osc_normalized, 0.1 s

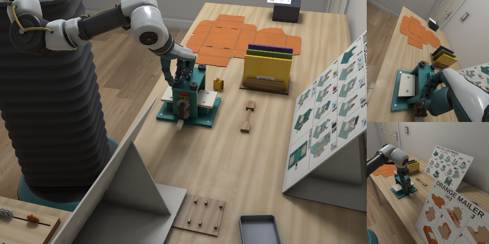R 492 -397 137, 0 -1 -100, 69 72 -1, 15, tips 16 31 124, 23 60 126, 6 61 125, -10 42 57, -22 41 52. Base. Camera 521 -1348 720, -1 79 -61, 100 0 -1

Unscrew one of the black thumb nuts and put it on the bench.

[0.007, 0.006, 0.004, 0.003, -0.009, 0.049, 0.98, 0.007, -0.049, 0.019, 0.006, 0.032, 0.013, 0.000, 0.026, 0.013, 0.000, 0.000, 0.000, 0.000, 0.000, 0.000, 0.000, 0.001, -0.001]
